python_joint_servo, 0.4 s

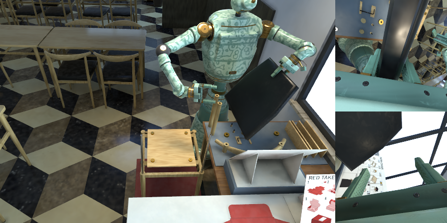R joints 45 73 -77 92 -140 -61 -32, 458 -287 1159, 49 86 12, -7 -9 99, 95. L joints 80 39 -63 96 135 -102 -98, 461 100 1247, -6 -53 -84, -10 -84 54, 41. Torso joints 491. Base. Camera 1493 -858 1976, -74 21 -65, 23 97 5
right.servo_j([0.786, 1.272, -1.338, 1.610, -2.446, -1.067, -0.567])
right.gripper.move(0.095)
left.servo_j([1.392, 0.672, -1.108, 1.684, 2.353, -1.779, -1.714])
left.gripper.move(0.041)
torso.move(0.491)
base.move(0.000, 0.000, 0.000)

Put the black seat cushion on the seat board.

right.servo_j([0.786, 1.270, -1.338, 1.602, -2.444, -1.073, -0.564])
left.servo_j([1.388, 0.671, -1.101, 1.679, 2.358, -1.772, -1.723])
left.gripper.move(0.031)
base.move(-0.019, 0.002, 0.104)
